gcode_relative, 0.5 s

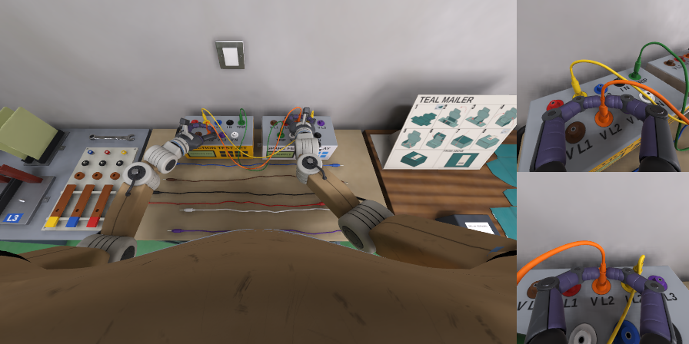R 604 -168 145, 93 -9 -35, -9 -100 0, 6, tips 0 -12 130, 0 11 131. L 542 193 153, 85 -40 -34, -43 -90 0, 3, tips 0 10 129, 0 -9 130. Base. Head 0 63. Camera 79 1 671, 45 0 -89, 0 -100 0

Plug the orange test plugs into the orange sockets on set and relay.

T1 G91 G1 X0.2 Y-0.4 Z-0.2 A0.0 B0.0 C0.0 S25.0
T1 M100 (thumb) 0.0 -15.6 6.9
T1 M100 (index) 0.0 24.5 9.9
T2 G91 G1 X0.0 Y0.0 Z0.0 A0.0 B0.0 C0.0 S22.6
T2 M100 (thumb) 0.0 9.0 1.5
T2 M100 (index) 0.0 -11.0 1.4
